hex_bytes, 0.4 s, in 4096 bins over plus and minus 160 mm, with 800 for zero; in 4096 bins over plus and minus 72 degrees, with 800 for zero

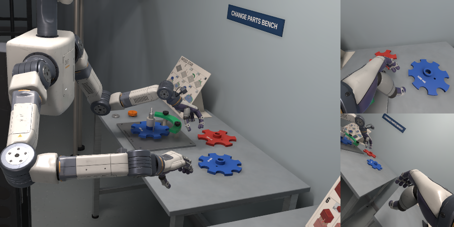R 71 674 1220, 33 86 38, 56 -50 66, 56, tips 15 11 125, 21 82 126, 4 82 125, -12 83 122, -27 85 109. L 179 754 1851, 32 87 -38, -77 0 -64, 56, tips 15 -11 124, 24 -82 126, 6 -82 125, -10 -40 66, -21 -39 60. Base. Camera 887, 3 35 94, 100 -8 0

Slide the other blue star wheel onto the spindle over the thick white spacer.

8008008008008008006B5800800800800800800800800800800800800800800800ACC716BAA7C680686D6B0800800800800800800800800800800800800800800800800800800
